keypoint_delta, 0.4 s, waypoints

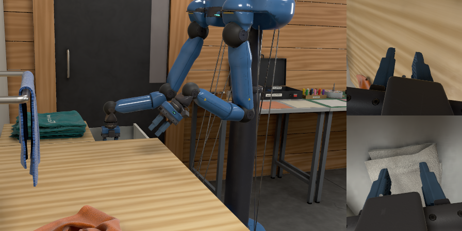R -307 677 2015, 0 100 0, -95 0 -30, 47. L -58 446 1596, -64 73 -22, 70 68 23, 29. Base. Camera 1384, 1 23 97, 100 -4 0

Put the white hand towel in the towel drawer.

R504532494505500500496500499 L500500500 B500500500
